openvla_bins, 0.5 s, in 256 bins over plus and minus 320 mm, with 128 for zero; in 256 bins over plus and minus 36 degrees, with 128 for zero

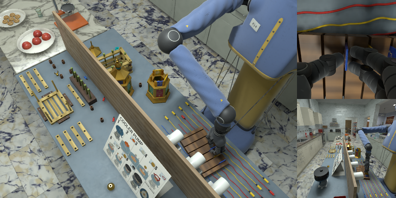R 372 280 1429, 3 60 80, 46 70 -55, 8, tips 0 -16 177, 15 15 178, -15 14 179. Base. Camera 2202, 0 -56 -83

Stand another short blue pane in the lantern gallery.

128 128 128 128 128 128 0 128 130 127 128 126 128 128 126 127 128 128 128
